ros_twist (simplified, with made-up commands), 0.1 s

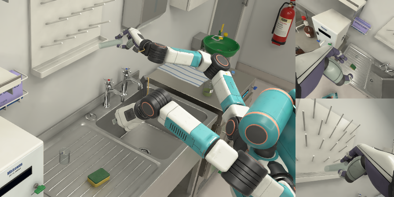R 463 -652 659, 61 -53 -59, 1 -74 67, 20, tips 15 26 122, 24 61 123, 6 61 123, -8 28 65, -17 31 57. L 511 -117 654, -33 -71 -62, -90 4 44, 48, tips 15 -17 122, 24 -80 123, 6 -79 123, -9 -31 78, -18 -32 70. Camera 812 1020 1511, -25 -80 -55, -97 21 13

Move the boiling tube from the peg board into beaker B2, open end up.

right_twist: {linear: {x: 0.034, y: 0.116, z: -0.080}, angular: {x: 0.36, y: -0.36, z: 0.34}}
right_gripper: {position: 0.005}
right_thumb: {thumb_x: 0.000, thumb_y: 0.000, thumb_z: 0.000}
right_index: {index_x: 0.000, index_y: 0.000, index_z: 0.000}
right_middle: {middle_x: 0.000, middle_y: 0.000, middle_z: 0.000}
right_ring: {ring_x: 0.000, ring_y: 0.000, ring_z: 0.000}
right_little: {little_x: 0.000, little_y: 0.000, little_z: 0.000}
left_twist: {linear: {x: 0.033, y: -0.055, z: -0.113}, angular: {x: -0.49, y: 0.22, z: 0.11}}
left_gripper: {position: 0.051}
left_thumb: {thumb_x: 0.000, thumb_y: 0.000, thumb_z: 0.000}
left_index: {index_x: 0.000, index_y: 0.000, index_z: 0.000}
left_middle: {middle_x: 0.000, middle_y: 0.000, middle_z: 0.000}
left_ring: {ring_x: 0.000, ring_y: 0.000, ring_z: 0.000}
left_little: {little_x: 0.000, little_y: 0.000, little_z: 0.000}
